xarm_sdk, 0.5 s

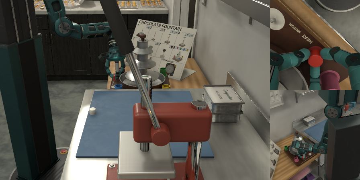R 316 205 851, 0 0 -100, -60 80 0, 20, tips 0 -18 152, 17 10 152, -16 9 152. Base. Camera 1010 -1074 1458, -38 82 -43, 91 42 0
arm.set_servo_cartesian([315.6, 205.3, 851.1, 179.9, -0.1, -142.8])
arm.set_gripper_position(117)
arm.move_thumb(0.0, -18.2, 152.0)
arm.move_index(16.7, 9.6, 152.1)
arm.move_middle(-15.6, 9.0, 152.5)
base.move(0.0, 0.0, 0.0)

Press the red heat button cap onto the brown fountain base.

arm.set_servo_cartesian([315.6, 205.4, 843.6, 179.9, 0.0, -142.9])
arm.set_gripper_position(27)
arm.move_thumb(0.0, -8.2, 147.0)
arm.move_index(4.7, -0.4, 145.1)
arm.move_middle(-3.6, 0.5, 145.9)
